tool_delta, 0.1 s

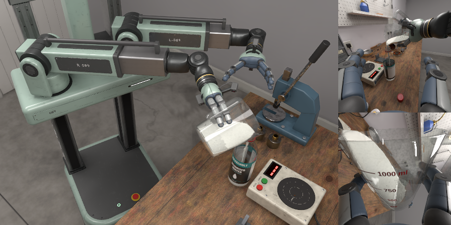R 160 658 598, 26 23 -94, -23 -93 -29, 107, tips 0 -66 146, 12 59 147, -12 58 147. L 265 669 827, -29 7 -96, -95 7 29, 126, tips 0 75 145, 12 -74 147, -12 -74 147. Camera 954, 0 70 71, 100 0 0

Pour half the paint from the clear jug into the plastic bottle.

R501502499500500498485t500540500i500471500m500471499 L500500500
